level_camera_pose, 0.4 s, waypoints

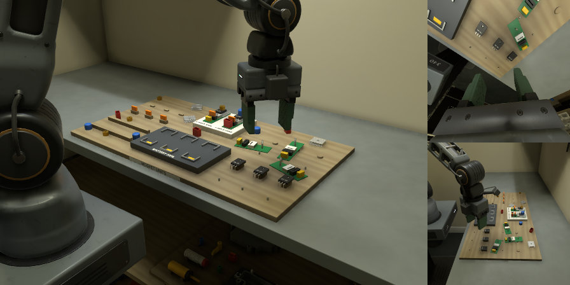R 88 286 679, 0 100 0, 98 0 22, 55. Base. Camera 426, -1 43 90, 100 2 0
R522571420500600500598500522055 B500500500

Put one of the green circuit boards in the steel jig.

R535592432500600500581500559030
